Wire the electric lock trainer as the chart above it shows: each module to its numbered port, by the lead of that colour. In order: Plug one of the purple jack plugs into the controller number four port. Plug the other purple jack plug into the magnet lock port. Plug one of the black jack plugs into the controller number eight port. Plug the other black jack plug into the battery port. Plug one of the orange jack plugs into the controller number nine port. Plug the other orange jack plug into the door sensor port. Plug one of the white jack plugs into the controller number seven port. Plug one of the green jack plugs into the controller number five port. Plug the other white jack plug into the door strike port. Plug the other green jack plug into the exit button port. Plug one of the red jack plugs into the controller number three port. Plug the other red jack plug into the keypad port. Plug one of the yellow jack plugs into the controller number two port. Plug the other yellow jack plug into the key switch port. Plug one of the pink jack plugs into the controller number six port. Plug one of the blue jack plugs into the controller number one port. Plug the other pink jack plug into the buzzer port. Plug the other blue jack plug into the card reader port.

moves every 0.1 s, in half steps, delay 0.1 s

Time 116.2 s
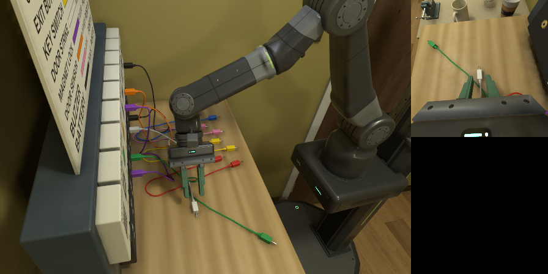C542 R503653360514582444403500476028e567544402

R506524481498498501500
R505514489
R504508495
hold
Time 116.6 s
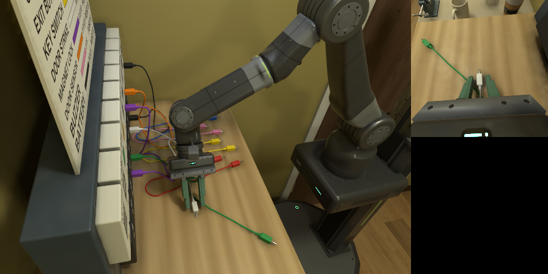C542 R503658356514581444403500475028e564547399

hold
hold
R501498502500500500472
hold
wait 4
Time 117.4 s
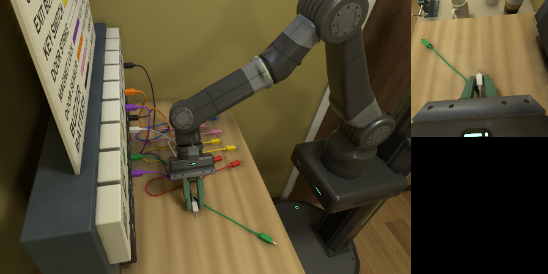C542 R503658356514581444403500475013e564547399

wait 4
R503490500
R506480501
R521460505
R539442509
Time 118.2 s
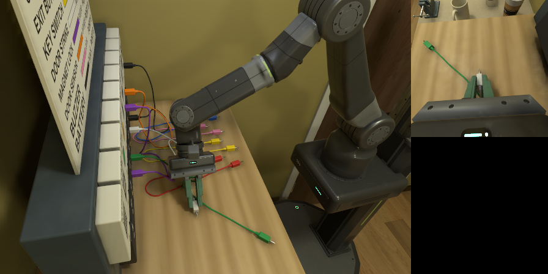C542 R504656356514581444403500475013e565546399

R566426516
R584422524499502498500
R575420532499518498500
R551420540500536497500
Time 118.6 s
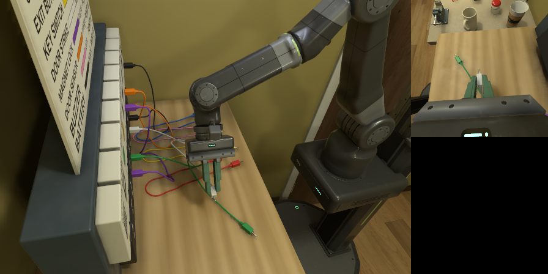C542 R518640360513581443403500477013e587533406

R503432542499554498500
R459446542500568500500
R438454540500574500500
R435454540500576500500
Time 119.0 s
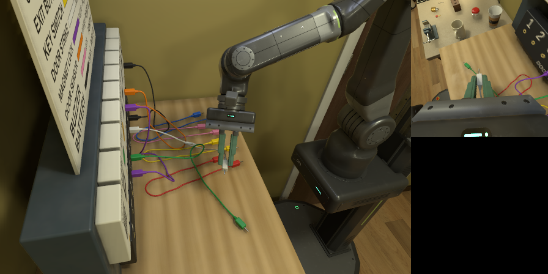C542 R516626369488581442402501520013e602527413

R435456540498576501500
R436456538500574503500
R438458537500570503500
R440458533501568502500
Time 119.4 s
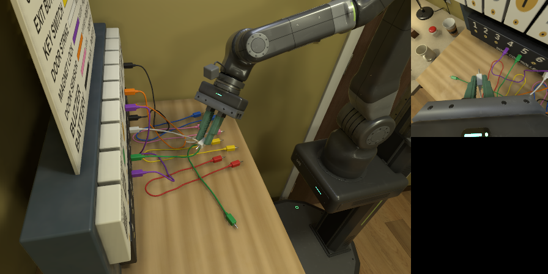C542 R502617378460580457427501569013e608526414

R440460533501564502500
R433462531500560503500
R414472520500548503500
R397488505501536502500
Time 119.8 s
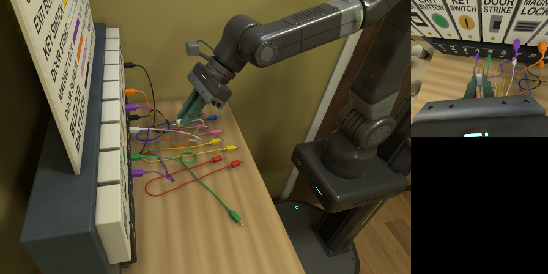C542 R491609384445580476461501592013e607526412

R407512493501520502500
R430530489
R459528490
R481518494
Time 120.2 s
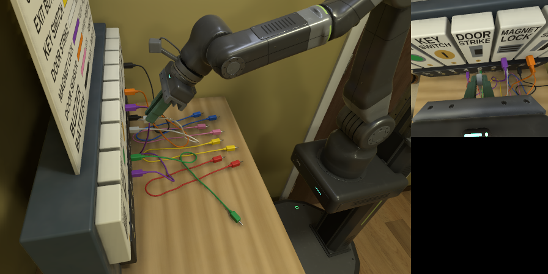C542 R470612384442580486477500597013e589532406

R496506498
hold
hold
R500500500
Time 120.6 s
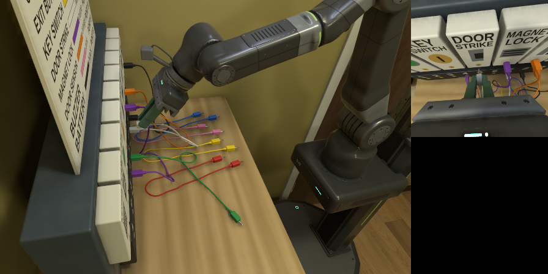C542 R469613383441580486477500597013e588532405

R497502500
R493502497
R492500499
R492498499
